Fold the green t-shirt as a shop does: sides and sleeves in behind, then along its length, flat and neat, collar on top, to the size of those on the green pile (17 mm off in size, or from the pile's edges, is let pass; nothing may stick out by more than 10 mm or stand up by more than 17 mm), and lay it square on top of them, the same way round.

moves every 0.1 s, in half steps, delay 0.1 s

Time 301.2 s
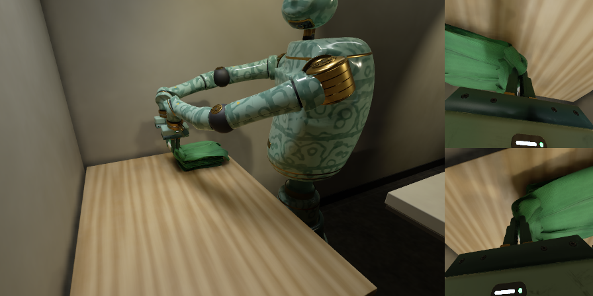C523 R435610521502600495591500541006e499535549 L447611496491598520409500458007e500552431

R505500480 L508500481500500500500 B504494498
R508500475500498500500 L510500477500498500500 B505492497
R509500471 L511500470 B507490496
R510498466500498500500 L512500466 B508488495
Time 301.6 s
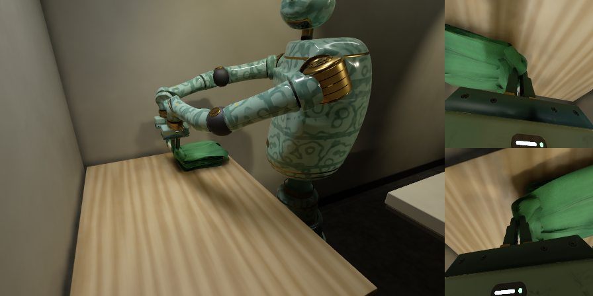C523 R435610520502600495591500541006e498535551 L447610495490597520409500458007e498554428

R511498464 L514500465499498498500 B508487494
R511500464500498500500 L513500463 B508487494
R513498463 L513498463500498500500 B508487495
R512498466500498500500 L512498466 B507488495
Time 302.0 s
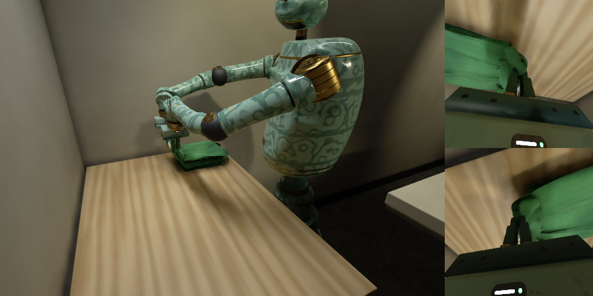C523 R435610521502600496591500541006e495535557 L447610496491597520409500458007e494558425

R508498469 L513500470 B506489495
R508498475498498501500 L512500476 B506491496
R507498480 L508500481498500501500 B505493497
R505500488 L503500487 B503496498
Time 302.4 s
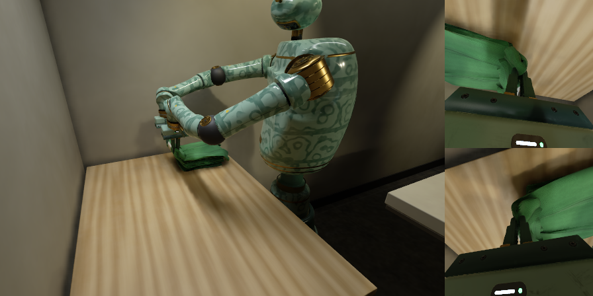C523 R435610521502600495591500541006e494535561 L447611496490597521409500459007e491560424

R502500493
L503498497500500500500
hold
hold
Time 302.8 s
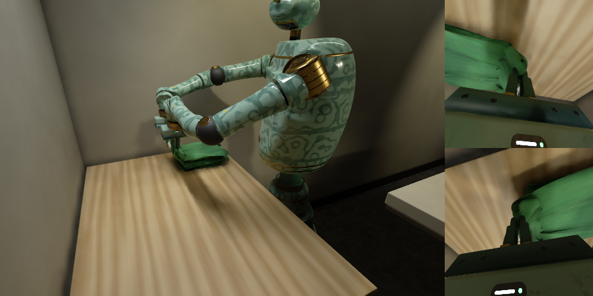C523 R435610521502600495591500541006e493535561 L447611496490598520409500458007e491560424

hold
R498504499 L498504499
R495508497 L495508497
R493514496 L493514496
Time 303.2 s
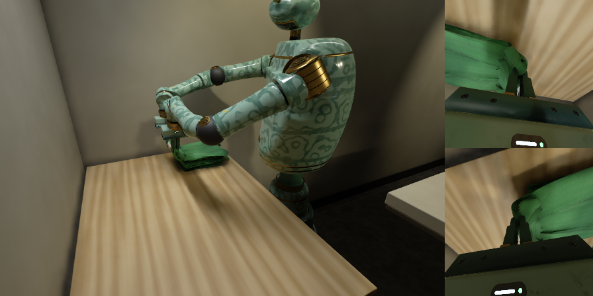C523 R435611521502600495591500541006e493536560 L446611496490598520409500458007e491560425

R490516494 L490516494
R490514494 L491514496
R493512496 L493510496502500499510
R496506499
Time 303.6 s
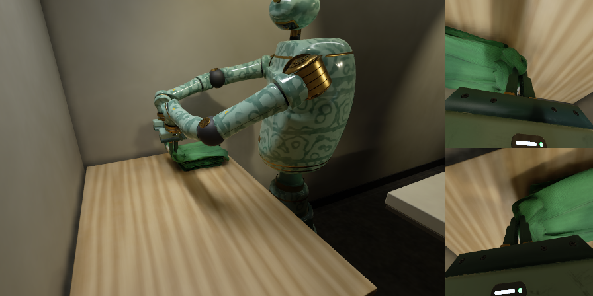C523 R433614520502600495591500541006e493538555 L444614495491598520409500458009e492561425

L499502498
hold
L500498500498500501522
L501492498
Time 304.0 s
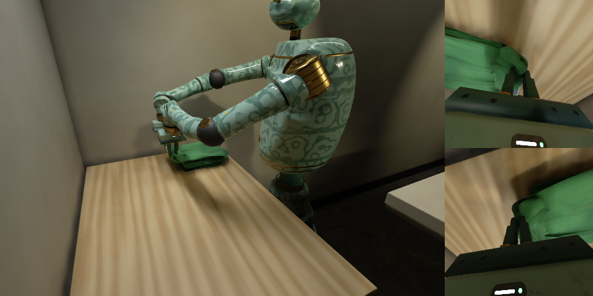C523 R432614520502600495591500541006e493538555 L444615494491597521409500458018e492561425

L503482497500500500505
L504468493
L506456490
L508462490
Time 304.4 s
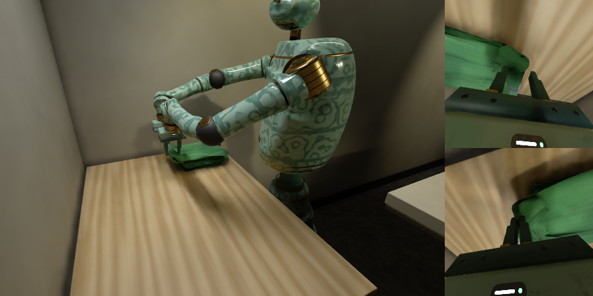C523 R432614520502600495591500541006e493538555 L444610493491597520409500458045e491559423

L510472491500502500505
L514480492
L516480492500500500504
L519478495498504501500
